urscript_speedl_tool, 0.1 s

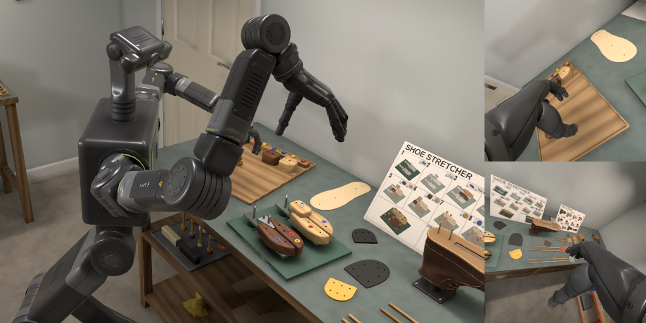R 159 443 971, 0 100 0, 100 0 5, 96, tips 15 -12 123, 21 106 124, 4 106 125, -13 107 122, -28 104 102. L 68 873 1688, 1 100 0, -73 1 -69, 61, tips 15 -9 124, 24 -85 125, 6 -85 125, -10 -40 66, -21 -39 60. Base. Camera 1022, 3 47 88, 100 -6 0

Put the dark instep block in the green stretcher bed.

speedl(in_tool([0.000, 0.000, 0.000, 0.00, 0.00, 0.00]), a=5) # right
rq_move(0) # right
set_thumb([0.000, 0.000, 0.000]) # right
set_index([0.000, 0.000, 0.000]) # right
set_middle([0.000, 0.000, 0.000]) # right
set_ring([0.000, 0.000, 0.000]) # right
set_little([0.000, 0.000, 0.000]) # right
speedl(in_tool([-0.274, -0.045, 0.021, -0.03, -0.03, -0.16]), a=5) # left
rq_move(94) # left
set_thumb([0.000, 0.000, 0.000]) # left
set_index([0.000, 0.000, 0.000]) # left
set_middle([0.000, 0.000, 0.000]) # left
set_ring([0.000, 0.000, 0.000]) # left
set_little([0.000, 0.000, 0.000]) # left
set_base([0.000, 0.000, 0.00])
